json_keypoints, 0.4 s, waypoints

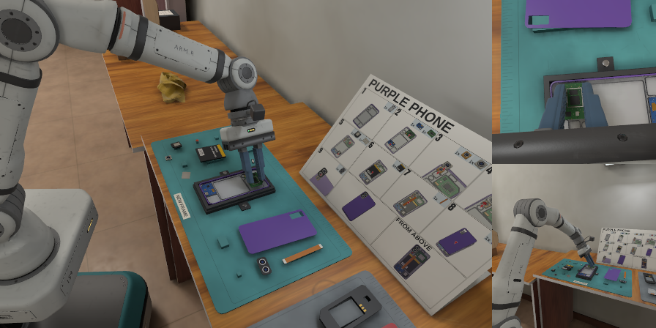R 615 56 40, 20 -51 -84, -93 -37 0, 18. Base. Camera 529 -441 513, 9 75 -66, 100 -7 6
{"arm": {"points": [590.4, 116.6, 141.0, 632.6, 63.1, 40.3, 597.2, 48.8, 40.4]}, "base": [0.0, 0.0, 0.000]}

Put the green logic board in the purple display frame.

{"arm": {"points": [590.8, 115.0, 132.9, 632.0, 61.3, 32.3, 599.0, 47.8, 32.2]}, "base": [0.1, 0.0, 0.000]}
